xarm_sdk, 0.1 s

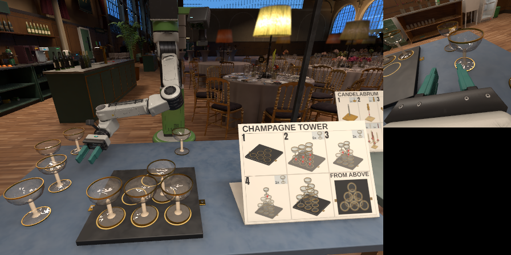R 838 -321 72, 92 -18 -34, -20 -98 -1, 46. Base. Camera 1528 78 487, -92 5 -38, 6 100 -1
arm.set_servo_cartesian([838.1, -320.8, 71.6, -179.1, -70.2, -12.3])
arm.set_gripper_position(414)
base.move(0.0, 0.0, 0.0)

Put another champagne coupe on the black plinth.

arm.set_servo_cartesian([838.8, -357.6, 69.2, -180.6, -70.1, -16.9])
base.move(0.1, -0.1, 0.0)
